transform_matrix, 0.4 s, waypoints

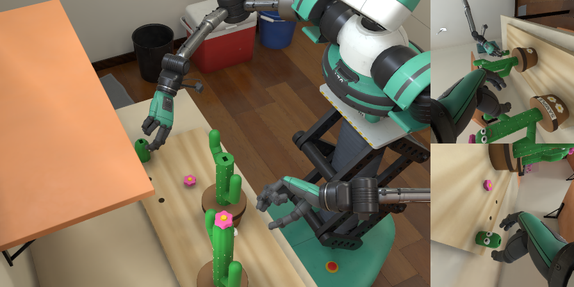R 621 -182 102, 63 -11 -77, 17 99 0, 60, tips 15 9 124, 24 85 126, 6 84 125, -9 40 66, -21 39 60. L 492 268 218, 83 -5 -55, 8 100 2, 38, tips 15 -20 125, 24 -73 125, 6 -73 125, -10 -40 66, -21 -39 59. Base. Camera 883 805 1152, -30 -61 -73, -90 43 0
right matrix: -0.757 0.168 0.632 0.621 0.127 0.986 -0.110 -0.182 -0.641 -0.003 -0.767 0.102; gripper: 0.060; thumb: 0.015 0.009 0.124; index: 0.024 0.085 0.126; middle: 0.006 0.084 0.125; ring: -0.009 0.040 0.066; little: -0.021 0.039 0.060
left matrix: -0.547 0.076 0.834 0.492 0.057 0.997 -0.053 0.268 -0.835 0.018 -0.549 0.218; gripper: 0.038; thumb: 0.015 -0.020 0.125; index: 0.024 -0.073 0.125; middle: 0.006 -0.073 0.125; ring: -0.010 -0.040 0.066; little: -0.021 -0.039 0.059
base: 0.000 0.000 0.000

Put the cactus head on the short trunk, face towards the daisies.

right matrix: -0.754 0.168 0.635 0.641 0.126 0.986 -0.111 -0.185 -0.645 -0.004 -0.764 0.072; gripper: 0.061; thumb: 0.016 0.009 0.124; little: -0.021 0.039 0.059
left matrix: -0.547 0.076 0.834 0.493 0.057 0.997 -0.053 0.268 -0.835 0.018 -0.549 0.218; thumb: 0.014 -0.020 0.125; little: -0.022 -0.039 0.059
